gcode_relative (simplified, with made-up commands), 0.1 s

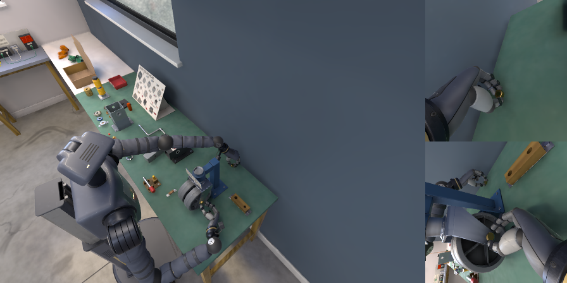R 424 -151 79, -17 98 0, 84 15 -52, 26, tips 15 27 125, 24 68 126, 7 67 126, -10 40 66, -22 39 59. L 734 31 15, 0 0 -100, -77 64 0, 12, tips 15 -32 124, 24 -59 125, 6 -57 124, -10 -40 62, -21 -39 56. Base. Camera 235 -603 1178, 32 57 -76, 86 -50 -2

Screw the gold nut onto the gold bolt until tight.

T1 G91 G1 X0.0 Y0.0 Z0.0 A0.0 B0.0 C0.0 S26.1
T2 G91 G1 X-1.1 Y1.9 Z5.9 A0.0 B0.0 C0.0 S0.5
T2 M100 (index) -0.6 1.0 0.9
T2 M100 (ring) 0.1 0.0 -1.7
